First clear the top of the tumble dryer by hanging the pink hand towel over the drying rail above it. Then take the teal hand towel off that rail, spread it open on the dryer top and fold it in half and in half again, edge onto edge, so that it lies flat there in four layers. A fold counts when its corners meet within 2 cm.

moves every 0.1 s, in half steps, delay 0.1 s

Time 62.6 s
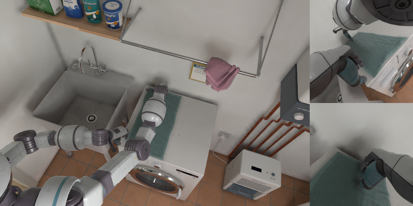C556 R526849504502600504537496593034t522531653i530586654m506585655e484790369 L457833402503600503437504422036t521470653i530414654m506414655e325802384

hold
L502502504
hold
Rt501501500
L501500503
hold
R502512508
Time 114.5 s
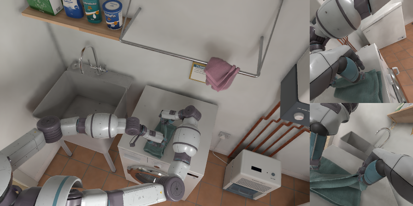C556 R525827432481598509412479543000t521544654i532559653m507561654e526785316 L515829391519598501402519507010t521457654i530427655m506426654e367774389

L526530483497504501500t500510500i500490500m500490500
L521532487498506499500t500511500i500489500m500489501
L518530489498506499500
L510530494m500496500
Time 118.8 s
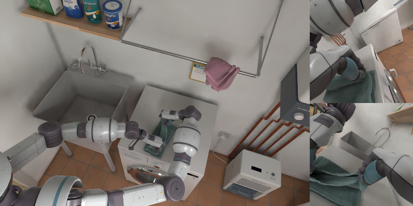C556 R525827432481598509412479543000t521544654i532559653m507561654e526785316 L516838388524597497404524511000t521453654i531437655m506439654e365782386

R504490500499500497500 L486476501500502504500
R506486501 L479462504501502505500
R508486502499500497500 L476458505501502507500
R508486502499500497500 L476458505500504509500
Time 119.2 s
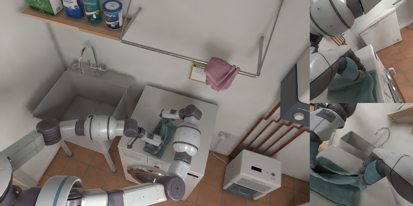C556 R526825432482598509412480543000t521544654i532559653m507561654e526784316 L512832388521598498403521512000t521453654i531437655m506439654e363779388

R508486502498500496500 L475458507501504510500
R501490507497500494500 L473464507501502510500
R489494512496500491500 L467472509501502510500
R477500517494500487500 L466488511501502507500e481478517
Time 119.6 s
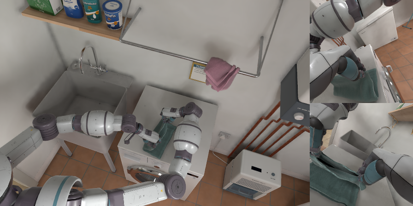C556 R527822434486599507411484543000t521544654i532558653m507561654e527783318 L506824390514599498402514514000t521453654i531437655m506439654e361772392

R471506518493500484500 L471498511499500506500
R478506515 L480506507500500504500
L493504501
R502500501500500500500
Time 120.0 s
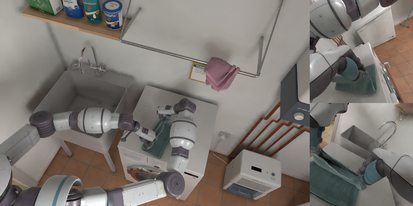C556 R523823436494600503410493543000t521544654i532558653m507561654e526782321 L501824392511599499402511515000t521453654i531437655m506439654e357769395

hold
R502500501
hold
hold
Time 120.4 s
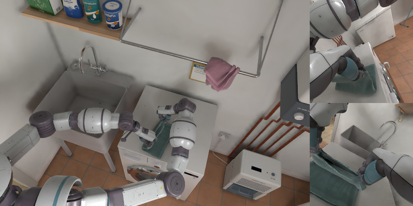C556 R523823436494600503410493543000t521544654i532558653m507561654e526782321 L501824392510599499402510515000t521453654i531437655m506439654e357769395

hold
hold
R498484503499500497500 L503496499
R493468508 L503494502
R492458509499500495500 L505492503
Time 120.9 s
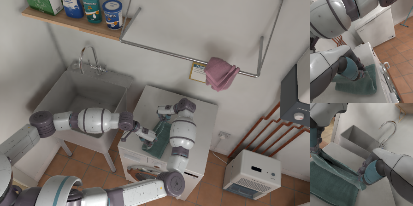C556 R523822437494600503410494544000t521544654i532558653m507561654e526782321 L501824392510599499402510515000t521453654i531437655m506439654e357769395

R494464506 L506494501
R498478503 L504496500
R501492503
hold
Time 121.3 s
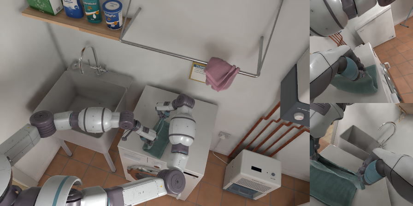C556 R521815438497600502410496544000t521544654i532558653m507561654e527779323 L502822392510599499402510515000t521453654i531437655m506439654e358769395

hold
hold
hold
hold
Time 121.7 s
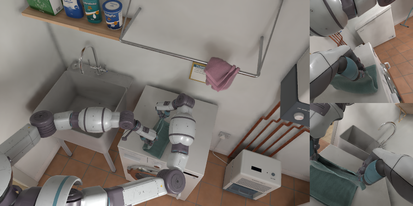C556 R521815438497600502410496544000t521544654i532558653m507561654e526779323 L502822393510599499402510515000t521453654i531437655m506439654e358769395

L501500498
hold
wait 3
R488506505499500497500 L497502501
R478512510499500495500 L495504501
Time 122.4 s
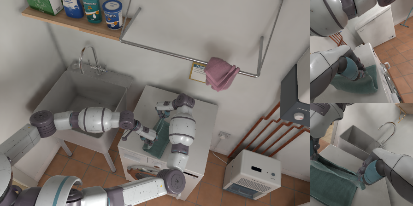C556 R521815438497600502410497544000t521544654i532558653m507561654e526779323 L502822393510599499402510515000t521453654i531437655m506439654e358769395

R474522513498500496500 L492506502
R479526509498500496500 L495508501
R485530505 L497508498
R493528501 L500506496
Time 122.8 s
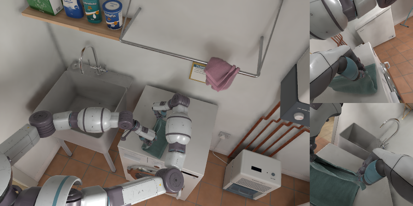C556 R516820440500600500410500544000t521544654i532558653m507561654e525781325 L500824393510599498402511515000t521453654i531437655m506439654e357769395

R498518499
R500506500
hold
L497500501
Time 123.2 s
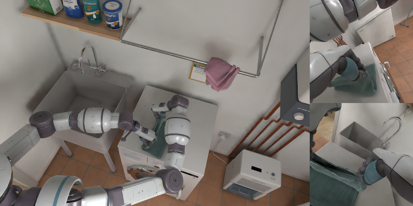C556 R516823440500600500410500544000t521544654i532558653m507561654e524783325 L501824393510599499402510515000t521453654i531437655m506439654e357770395

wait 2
L501500498
hold
R504502498 L504504498
R518512492 L511512493
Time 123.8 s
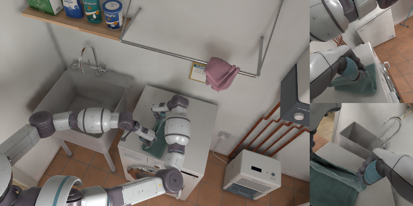C556 R516823440500600500410500544000t521544654i532558653m507561654e524783325 L500824393510599499402511515000t521453654i531437655m506439654e356770395

R534522485 L519522488
R541528480 L527528485
R544532479 L529530485
R540532482 L528528484499500497500
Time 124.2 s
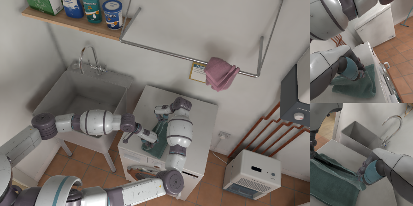C556 R522827437500600500410500544000t521544654i532558653m507561654e525783322 L504828391510599498402510515000t521453654i531437655m506439654e360772393

R538532482 L525528484
R537534484 L524530486500500496500
R535536483e504498493 L527530485500500496500e521514484
R530532487 L524528486500498496500
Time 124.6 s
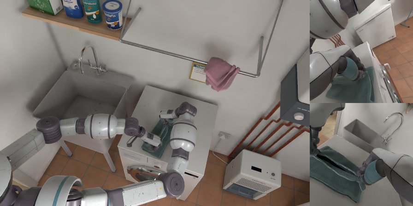C556 R530834433500600500410500544000t521544654i532558653m507561654e526784320 L510834387512599498402512515000t521453654i531437655m506439654e365776389

R528528488 L520524489
R524526491 L518522489500500496500
R522524490 L518522489499500495500
R521524491 L515520490
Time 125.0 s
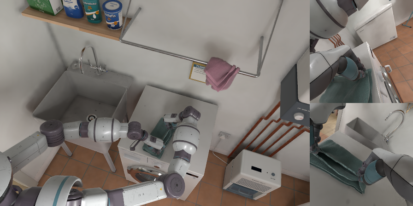C556 R536841430500600500410500544000t521544654i532558653m507561654e526784319 L515840385515599498402515515000t521453654i531437655m506439654e369779386

R518520492 L513516494499500497500
L507510495
R503504499 L502504497
hold
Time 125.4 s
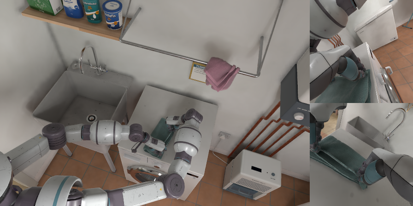C556 R540844429500600500410500544000t521544654i532558653m507561654e526784319 L518843384517599497403517515000t521453654i531437655m506439654e371782383

hold
hold
Rt502523491i497491496m500498498 Lt503477491i498514494m501503497
Rt501506496i498507500m499511500 Lt501496497i499497500m500489500
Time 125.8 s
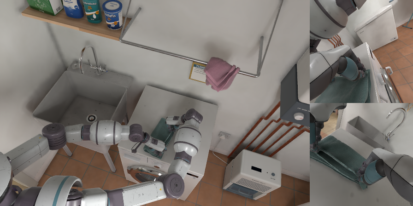C556 R540845429500600500410500544000t521544654i532558653m507561654e526784319 L518843383517598497403517515000t521453654i531437655m506439654e371782383

Rt500488499i499522501m499519501 Lt501514499i499482500m500482500
Rt501482500i500525500m500523501 Lt501519500i500478499m500478501
Rt501481501i500522500 Lt501520501i500479499
Rt500491500i500511500m500509500 Lt500509500i500490499m500491500
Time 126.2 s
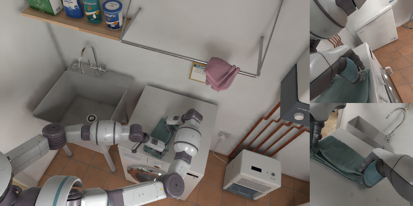C556 R540844429500600500410500544021t521536653i530577654m506579654e526784319 L518843383517599497403517515020t522463653i530422655m506421654e371782383

Rt500498500i500503500 Lm500497500
Rm500501500 Li500501500
hold
Rt500501500
hold
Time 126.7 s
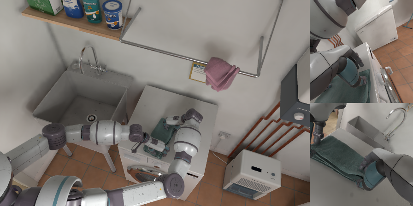C556 R539845429500600500410500544039t521528653i530587654m506588654e526784319 L517843383517599497403517515038t522472653i530413654m506413654e371782383

hold
R500488500501500503500 L500490500
R500472500 L500474500
R497452501502500504500 L497452501
R493440501503500506500 L494438503e490466522
R488434505505500507500 L491430508500498500500e485460526
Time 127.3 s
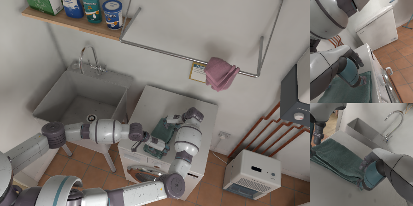C556 R539839429498600501410498544038t521529653i530587654m506588654e526783318 L517838383517599497403517515038t522472653i530413654m506413654e370779385

R482434508504500509500 L487430511500496500500e481462526
R479446509502500508500 L484440512500494500500
R482454508503500506500 L486450513
R488472505501500505500 L492470507
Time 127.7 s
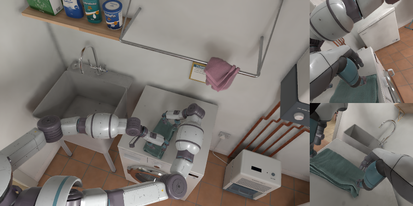C556 R535826430493600504410492543038t521529653i530587654m506588654e528780318 L515823386517598498402517512038t522472653i530413654m506413654e367772390

L496488502
L500498500
hold
hold
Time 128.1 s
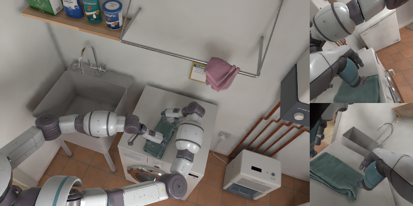C556 R534822431491599504410490543038t521529653i530587654m506588654e528780318 L513820386517598498402517512038t522472653i530413654m506413654e366770391

R500498500
hold
hold
hold
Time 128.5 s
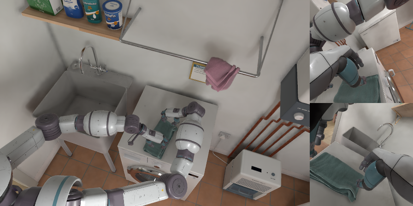C556 R534822431491599504410490543038t521529653i530587654m506588654e528780318 L513819386517598498402517512038t522472653i530413654m506413654e366770391

R498514487t500501500i500498500m500498500
R497530473502500501500t500505500i500495500m500495500
R497546461t500508500i500492500m500492500
R496550459501500503500t500510500i500490500m500490500e508508454
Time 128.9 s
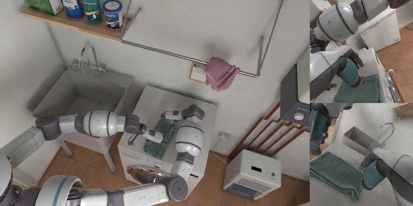C556 R533826427490599505411489543032t521531653i530584654m506584654e529781315 L513819386517598498402517512038t522472653i530413654m506413654e366770391

R497552461t500510500i500491500m500490500
R498550471501500503500t500504499i500497499m500499499
R501548482t500498500i500499500m499500500
R504544493501500503500t500499500i500498500m500498500
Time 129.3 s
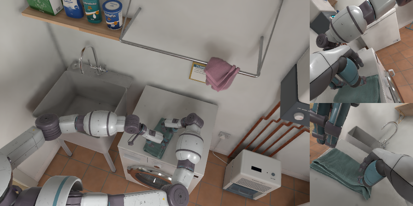C556 R533837420489599505411488543014t522541652i530575654m506576654e530783306 L513819386517598498402517512038t522472653i530413654m506413654e366770391

R509536508t500501501
R511530520501500503500t500503500
R515516529i500498500
R516506532t501510497i500493498m500497499
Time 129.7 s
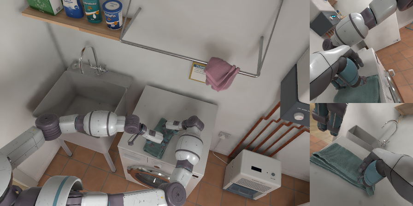C556 R535844422487599506411485543012t522541653i530573654m506573654e527787309 L514819386517599498402517512038t522472653i530413654m506413654e366770391

R520498534t500502500i500500501m500500501
R518500533t500503500i500499500m500499500
R518500533t499495502i500504501m500502501
R518500533t499498501i500499500m500499500
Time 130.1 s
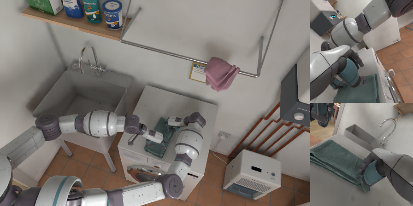C556 R539844429487599506411485543006t522545652i530571654m506572654e524787319 L513819386517598498402517512038t522472653i530413654m506413654e366770391

R517500535t500501500i500497500m500498500
R518500533t500502499i500497499
R516494532
R512486528499500497500t499500500
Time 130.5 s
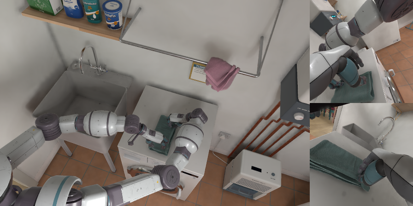C556 R542844436486599506411485543004t522545652i530568654m506571654e521785330 L513819386517598498402517512038t522472653i530413654m506413654e366770391

R503470515500500496500i500500501
R494456503t499497501i500505501m500503500 L500500500
R486448492499500497500
R480444486
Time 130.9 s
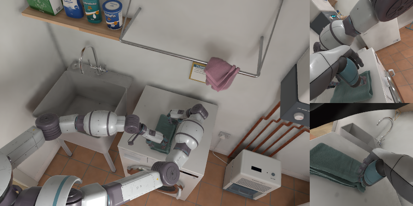C556 R543837439488599506411487543007t521544653i530571654m506572654e520782334 L513820387517599498402517512038t522472653i530413654m506413654e366770391

R473446478499500497500i500501500e526490450
R469450473e528488447
R472456473e525490457
R476468477499500502500
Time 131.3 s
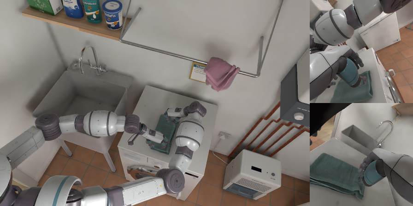C556 R537826435491599505410490543010t521543653i530573654m506573654e526780324 L513819387517598498402517512038t522472653i530413654m506413654e366769391

R488480489
R497492498
hold
hold
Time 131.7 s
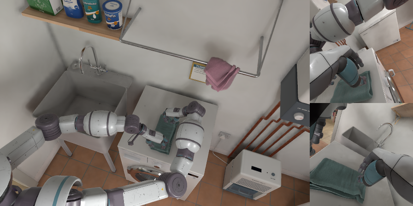C556 R534822432491599505411489543010t521543653i530573654m506573654e528779319 L513819386517598498402517512038t522472653i530413654m506413654e366770391

hold
hold
R486490504t500496500i500504500m500504500 L486486504
R473478510501500503500t500493500i500507500m500507500 L474470506
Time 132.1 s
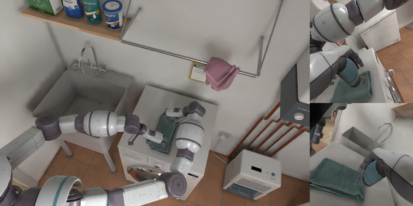C556 R534822432490599505411489543010t521543653i530573654m506573654e528779319 L513819386517599498402517512038t522472653i530413654m506413654e366770391

R461466517502500504500t500490500i500510500m500510500 L460456510
R454464515501500505500t500489500i500510500m500510500 L455454507
R460468514501500505500i500507500m500507500 L459458507e461476524
R469474510 L471468507
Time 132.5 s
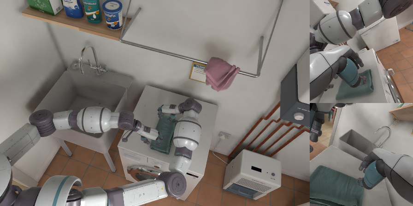C556 R526816435488599506411486543033t521531653i530585654m506585654e527780320 L505810388518598498402518512038t522472653i530413654m506413654e358767395

R484486507501500503500 L486482504
R496496502
L500500500
L500500500
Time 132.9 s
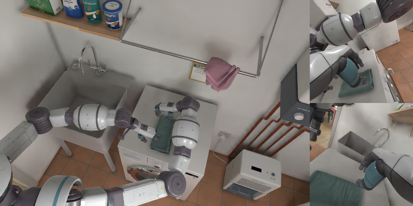C556 R523813437486599506411485543037t521529653i530587654m506587654e527780321 L502807389517598498402517512038t522472653i530413654m506413654e354764398

hold
R500500500
hold
R500502500
hold
